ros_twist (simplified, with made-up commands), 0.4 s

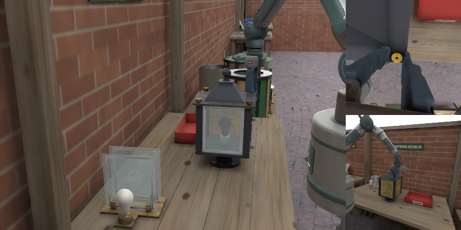R 434 -375 307, 1 0 -100, -10 -100 0, 32. Base. Camera 166 1273 684, 35 -89 -29, -93 -36 -1

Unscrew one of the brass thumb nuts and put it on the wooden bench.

twist: {linear: {x: -0.005, y: 0.011, z: 0.000}, angular: {x: 0.00, y: 0.00, z: -0.72}}
gripper: {position: 0.019}
cmd_vel: {linear: {x: 0.000, y: 0.000}, angular: {z: 0.000}}
